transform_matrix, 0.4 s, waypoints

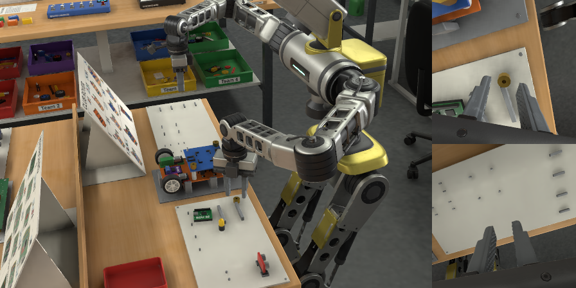R 378 -342 151, 0 0 -100, -19 -98 0, 23. L 364 143 39, 0 0 -100, -82 57 0, 35. Base. Camera 769 1293 948, -25 -81 -53, -95 32 -5
right matrix: 0.983 -0.185 0.003 0.378 -0.185 -0.983 -0.003 -0.342 0.003 0.002 -1.000 0.151; gripper: 0.023
left matrix: -0.566 -0.824 0.002 0.364 -0.824 0.566 -0.003 0.143 0.001 -0.003 -1.000 0.039; gripper: 0.035
base: 0.000 0.000 0.000

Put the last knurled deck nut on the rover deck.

right matrix: 0.983 -0.185 0.003 0.378 -0.185 -0.983 -0.003 -0.342 0.003 0.003 -1.000 0.151
left matrix: -0.567 -0.824 0.002 0.364 -0.824 0.567 -0.003 0.142 0.001 -0.003 -1.000 0.020
base: 0.000 0.000 -0.001
